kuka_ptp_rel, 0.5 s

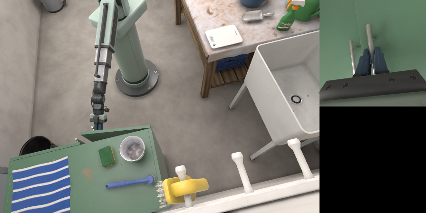R joints 65 71 84 84 -2 -16 2, 387 -734 205, 33 -75 -58, 91 41 0, 14. Camera 1011 -761 1346, -30 30 -90, 84 54 -10

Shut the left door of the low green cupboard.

PTP_REL {A1 0.98, A2 1.03, A3 18.1, A4 18.1, A5 18.32, A6 -1.72, A7 -20.93}
GRIP(0.0)
